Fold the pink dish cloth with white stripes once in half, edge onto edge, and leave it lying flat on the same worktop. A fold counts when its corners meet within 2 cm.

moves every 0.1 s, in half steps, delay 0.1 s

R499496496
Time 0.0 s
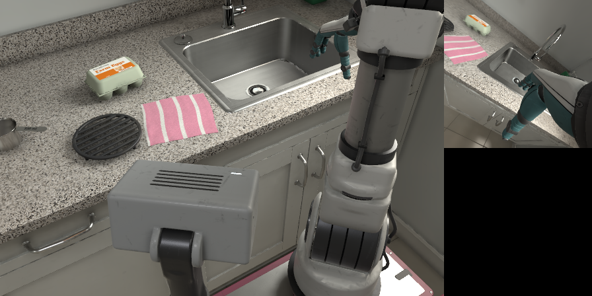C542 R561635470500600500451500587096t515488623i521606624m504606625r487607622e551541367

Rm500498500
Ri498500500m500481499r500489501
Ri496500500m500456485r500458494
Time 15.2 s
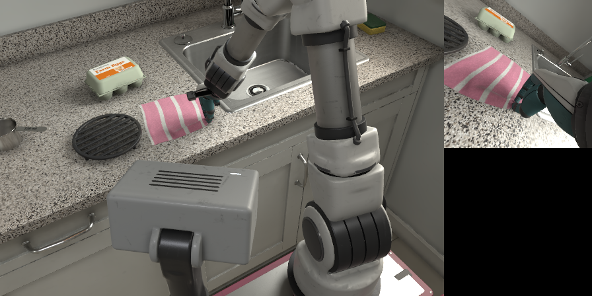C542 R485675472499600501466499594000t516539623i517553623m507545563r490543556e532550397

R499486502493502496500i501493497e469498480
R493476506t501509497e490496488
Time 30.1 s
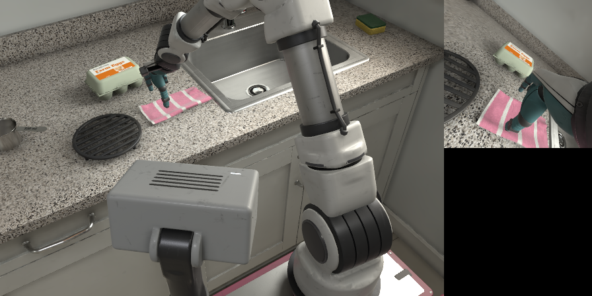C542 R450666488499600503444497583052t515501624i515592625m506544574r490541566e522558410

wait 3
R486498475498500501500
R471498452498500499500
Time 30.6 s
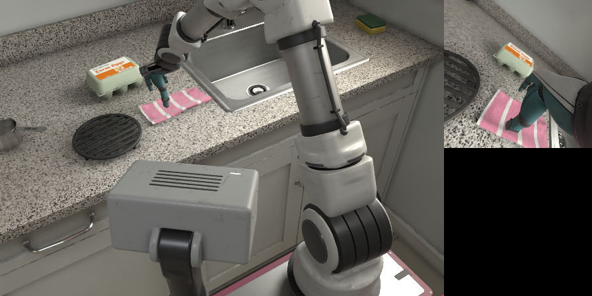C542 R450666488499600503444497583051t515502624i515592625m506544574r490541566e522558410

R465504444497498497500
R471512450497498497500
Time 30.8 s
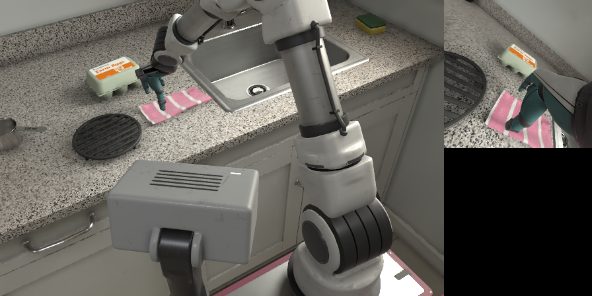C542 R447666483499600502444498583051t515502624i515592625m506544574r490541566e520557408

R483516470
R489518484
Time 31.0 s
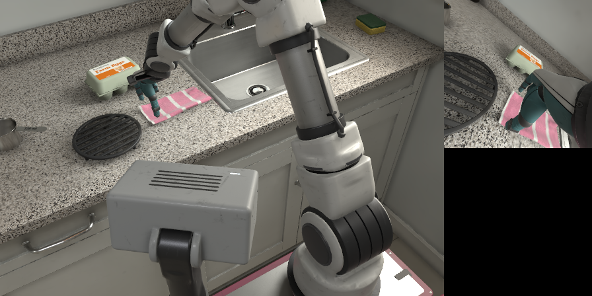C542 R444668478500600501444499583051t515502624i515592625m506544574r490541566e517557405

R493522496
R494522502
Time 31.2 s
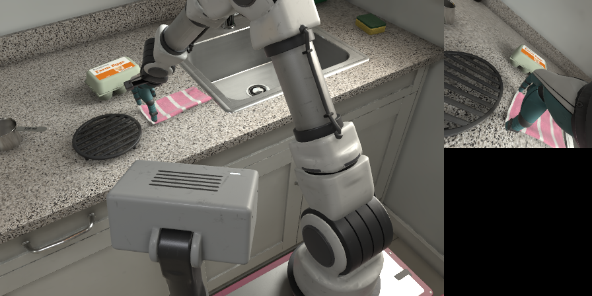C542 R442670476500600500444500583051t515502624i515592625m506544574r490541566e514558404

R497518503
R498512501
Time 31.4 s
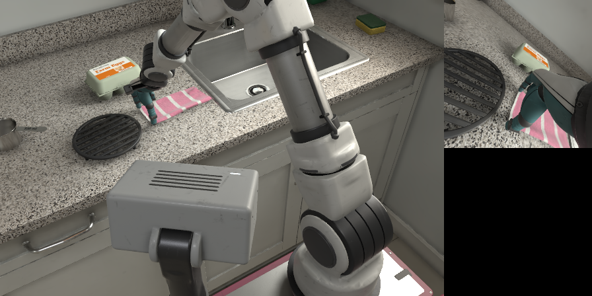C542 R442673477500600500444500583051t515502624i515592625m506544574r490541566e512559405

R499506498
R501498498
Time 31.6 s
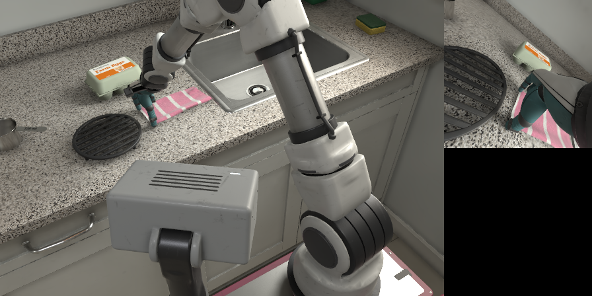C542 R441675477500600500444500583051t515502624i515592625m506544574r490541566e510560405

R501484498
R502466499
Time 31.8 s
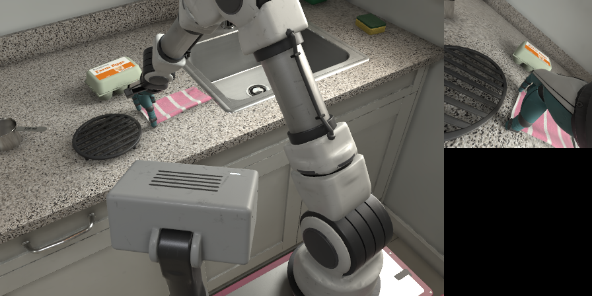C542 R441675477500600501444499583051t515502624i515592625m506544574r490541566e510559405

R507454504
R514452506
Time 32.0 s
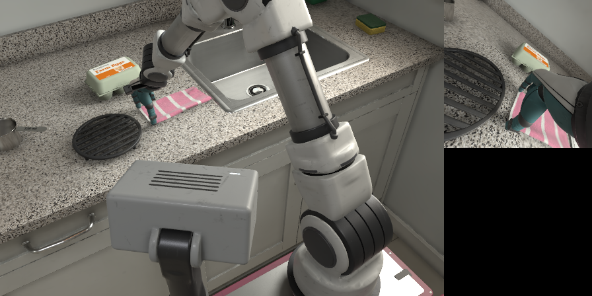C542 R442672477500600501444500583051t515502624i515592625m506544574r490541566e513558405

R512466505
hold
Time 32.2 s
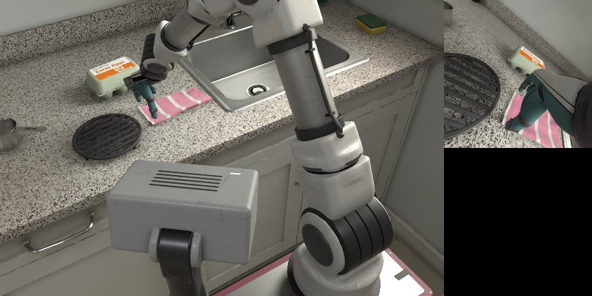C542 R443667478500600501444500583051t515502624i515592625m506544574r490541566e518557405

hold
hold
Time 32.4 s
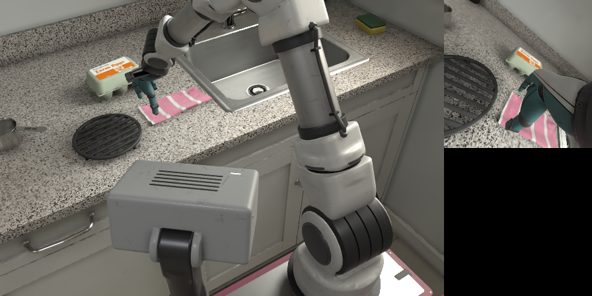C542 R444665478500600501444500583051t515502624i515592625m506544574r490541566e519557406

hold
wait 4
R517476508498500499500
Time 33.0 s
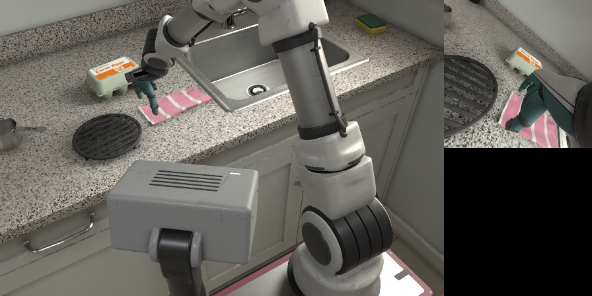C542 R444665478500600500444500583051t515502624i515592625m506544574r490541566e519557406

R537454519495500497500
R556444529493500496500
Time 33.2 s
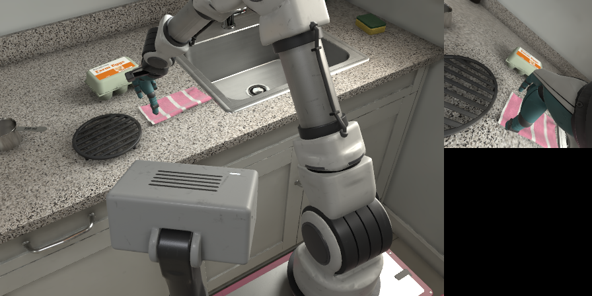C542 R445664479501600500444501583051t515502624i515592625m506544574r490541566e521556406

R564446534492500494500
R571452538493500496500
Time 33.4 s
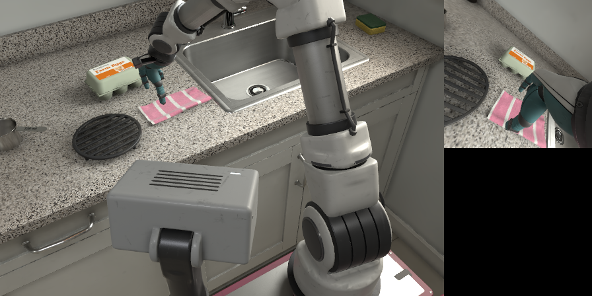C542 R451658482502600497444504583051t515502624i515592625m506544574r490541566e529555408

R576460538493500496500e564504519
R581468541492500494500e562508521
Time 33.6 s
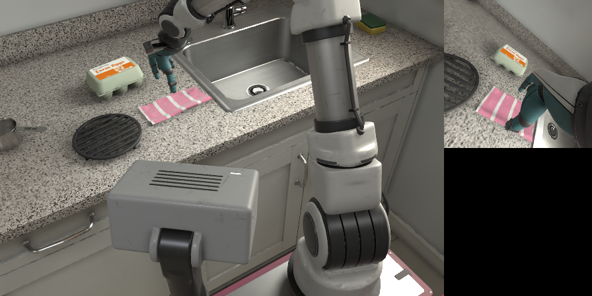C542 R458653487504600495444507582051t515502624i515592625m506544574r490541566e536555409

R581472543492500494500
R576476540493500496500
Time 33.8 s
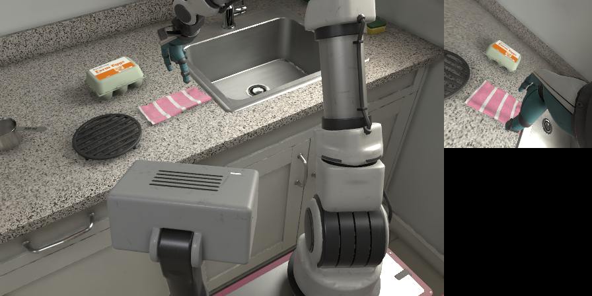C542 R467649491506599492444510582051t515502624i515592625m506544574r490541566e543556412

R566482535494500495500
R554486528494500495500
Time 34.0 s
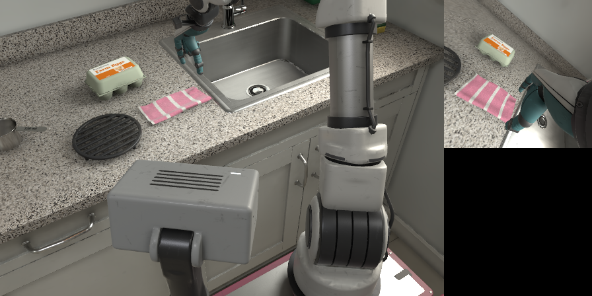C542 R476647496507599489444514582051t515502624i515592625m506544574r490541566e548557413

R539490520
R519494509
